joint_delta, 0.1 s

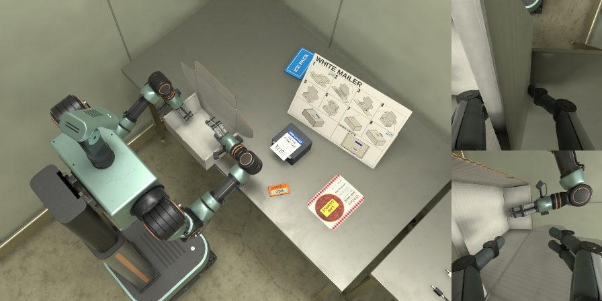R joints 6 -6 101 64 -93 -73, 459 13 951, 7 94 -33, 1 33 94, 72, tips 0 -45 145, 12 44 147, -12 44 147. L joints 2 4 112 14 -102 -86, 453 213 833, 19 -18 -97, 4 98 -17, 25, tips 0 9 146, 12 -34 146, -12 -33 146. Torso joints 728. Base. Camera -24 -678 2672, 24 32 -92, 74 -67 -4

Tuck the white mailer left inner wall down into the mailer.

R496506480522512486507t500494499i500500500m500500500 L505476494466498486485t500492497i500502500m500501500 T499 B500500500
